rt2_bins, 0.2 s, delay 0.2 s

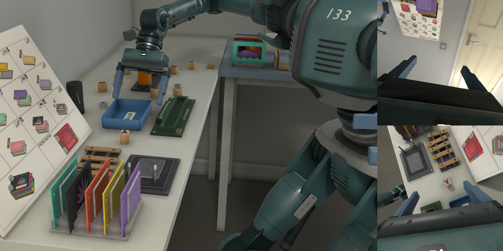R 428 -277 115, 36 43 -82, 76 -64 0, 110. L 297 361 274, 84 -54 -7, 54 84 7, 110. Base. Camera 701 742 517, -34 -84 -42, -93 37 2

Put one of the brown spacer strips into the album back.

0 128 128 128 128 128 128 0 128 128 128 128 128 128 0 138 132 137
